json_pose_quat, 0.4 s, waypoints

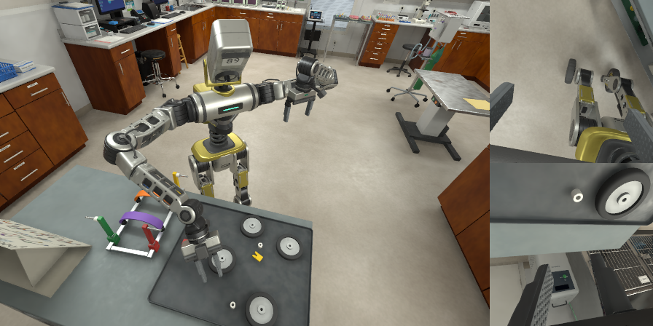R 614 -322 166, 63 0 -77, 22 96 18, 38. L 268 241 387, 0 0 -100, 0 -100 0, 110. Base. Camera 888 -403 883, -62 40 -67, 50 87 5
{"right": {"position": [0.614, -0.322, 0.166], "rotation": [0.332, 0.134, 0.932, 0.050], "gripper": 0.038}, "left": {"position": [0.268, 0.241, 0.387], "rotation": [0.000, 1.000, 0.001, 0.000], "gripper": 0.110}, "base": [0.000, 0.000, 0.000]}

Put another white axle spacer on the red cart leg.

{"right": {"position": [0.674, -0.285, 0.090], "rotation": [0.357, 0.037, 0.933, -0.011]}, "left": {"position": [0.268, 0.241, 0.388]}}
